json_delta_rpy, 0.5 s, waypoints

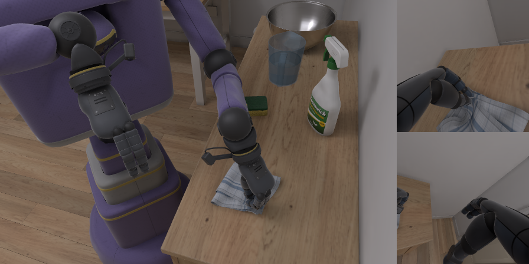R 504 -1 1093, 0 0 -100, 100 0 0, 83, tips 17 -11 104, 26 92 107, 7 92 107. L 558 224 837, -16 -1 -99, -96 -21 16, 0, tips 17 -35 107, 26 -43 107, 7 -43 107. Camera 913 -23 1492, -67 25 -70, 44 89 -9

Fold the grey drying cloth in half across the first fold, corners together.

{"right": {"position": {"x": -0.2, "y": 0.2, "z": 0.0}}, "left": {"position": {"x": 1.7, "y": -5.8, "z": -1.5}, "rotation": {"roll": -0.4, "pitch": 0.7, "yaw": -1.9}, "thumb": {"thumb_x": 2.6, "thumb_y": -31.0, "thumb_z": -15.6}, "index": {"index_x": 0.0, "index_y": 20.7, "index_z": -13.6}, "middle": {"middle_x": 0.0, "middle_y": 12.7, "middle_z": -6.6}}}
